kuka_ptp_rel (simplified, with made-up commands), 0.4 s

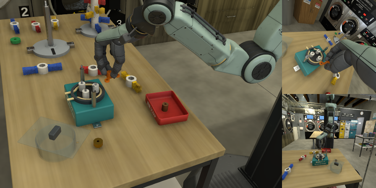R joints 10 19 106 -30 -97 40, 622 -189 134, 2 -4 -100, 47 -88 4, 9, tips 20 41 149, 31 69 150, 8 69 151, -13 50 69. Torso joints 650. Camera 837 472 567, -35 -72 -59, -92 39 8

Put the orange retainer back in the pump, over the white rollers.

PTP_REL {A1 0.23, A2 6.73, A3 -10.86, A4 1.78, A5 4.98, A6 -0.40}
GRIP(0.0)
SET_thumb({thumb_x -0.1, thumb_y 1.8, thumb_z -1.0})
SET_ring({ring_x 0.0, ring_y 2.0, ring_z -0.5})
